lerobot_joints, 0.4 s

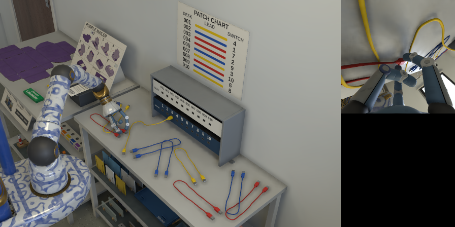R joints -54 59 -13 76 -24 69 133, 494 247 10, 16 -62 -77, 21 -74 64, 31, tips 0 29 102, 18 10 147, -18 11 147. Torso joints 498. Base. Camera -157 -1238 1291, 43 68 -59, 85 -53 0
{"j1.pos": -53.7, "j2.pos": 59.3, "j3.pos": -13.2, "j4.pos": 75.9, "j5.pos": -24.2, "j6.pos": 69.0, "j7.pos": 132.6, "grip.pos": 22, "thumb_x.pos": 0.0, "thumb_y.pos": 28.7, "thumb_z.pos": 102.4, "index_x.pos": 18.3, "index_y.pos": 10.1, "index_z.pos": 146.8, "middle_x.pos": -18.1, "middle_y.pos": 10.5, "middle_z.pos": 146.8, "t1.pos": 497.9, "forward.pos": 0.0, "left.pos": 0.0, "turn_left.pos": 0.0}

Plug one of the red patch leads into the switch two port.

{"j1.pos": -53.7, "j2.pos": 59.3, "j3.pos": -13.2, "j4.pos": 75.9, "j5.pos": -24.2, "j6.pos": 69.0, "j7.pos": 132.5, "grip.pos": 4, "thumb_x.pos": 0.0, "thumb_y.pos": 28.7, "thumb_z.pos": 102.3, "index_x.pos": -0.3, "index_y.pos": 0.7, "index_z.pos": 137.2, "middle_x.pos": 0.4, "middle_y.pos": 0.7, "middle_z.pos": 137.2, "t1.pos": 497.9, "forward.pos": 0.0, "left.pos": 0.2, "turn_left.pos": 0.0}
